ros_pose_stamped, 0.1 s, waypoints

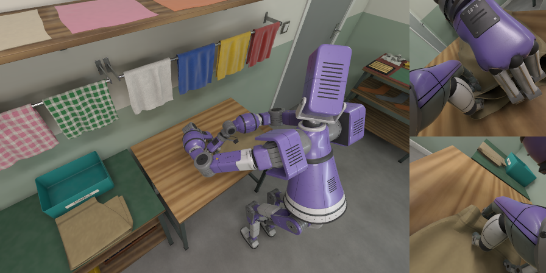R 399 262 14, 0 -1 -100, 1 100 -1, 15, tips 16 40 119, 20 65 123, 4 74 124, -12 79 122. L 493 259 16, 0 -1 -100, 1 100 -1, 17, tips 17 -38 119, 20 -67 123, 4 -74 123, -12 -77 122. Base. Camera -213 690 1052, 57 -33 -75, -49 -87 2
right_pose: {position: {x: 0.3992, y: 0.2616, z: 0.0143}, orientation: {x: 0.003, y: 1.000, z: -0.004, w: 0.001}}
right_gripper: {position: 0.0148}
right_thumb: {thumb_x: 0.0163, thumb_y: 0.0395, thumb_z: 0.1191}
right_index: {index_x: 0.0202, index_y: 0.0647, index_z: 0.1229}
right_middle: {middle_x: 0.0041, middle_y: 0.0739, middle_z: 0.1239}
right_ring: {ring_x: -0.0123, ring_y: 0.0792, ring_z: 0.1219}
left_pose: {position: {x: 0.4927, y: 0.2593, z: 0.0155}, orientation: {x: 0.003, y: 1.000, z: -0.006, w: 0.002}}
left_gripper: {position: 0.0174}
left_thumb: {thumb_x: 0.0166, thumb_y: -0.0384, thumb_z: 0.1194}
left_index: {index_x: 0.0205, index_y: -0.0675, index_z: 0.1230}
left_middle: {middle_x: 0.0040, middle_y: -0.0742, middle_z: 0.1231}
left_ring: {ring_x: -0.0118, ring_y: -0.0770, ring_z: 0.1215}
base: {forward: 0.0000, left: 0.0000, turn_left: 0.000}

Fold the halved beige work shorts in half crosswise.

right_pose: {position: {x: 0.3993, y: 0.2616, z: 0.0127}, orientation: {x: -0.001, y: 1.000, z: 0.000, w: -0.003}}
right_gripper: {position: 0.0000}
right_thumb: {thumb_x: 0.0181, thumb_y: 0.0516, thumb_z: 0.1140}
right_index: {index_x: 0.0205, index_y: 0.0566, index_z: 0.1212}
right_middle: {middle_x: 0.0043, middle_y: 0.0664, middle_z: 0.1226}
right_ring: {ring_x: -0.0123, ring_y: 0.0714, ring_z: 0.1218}
left_pose: {position: {x: 0.4927, y: 0.2595, z: 0.0120}, orientation: {x: -0.003, y: 1.000, z: 0.000, w: -0.001}}
left_gripper: {position: 0.0000}
left_thumb: {thumb_x: 0.0184, thumb_y: -0.0507, thumb_z: 0.1146}
left_index: {index_x: 0.0201, index_y: -0.0565, index_z: 0.1211}
left_middle: {middle_x: 0.0040, middle_y: -0.0669, middle_z: 0.1224}
left_ring: {ring_x: -0.0129, ring_y: -0.0721, ring_z: 0.1217}
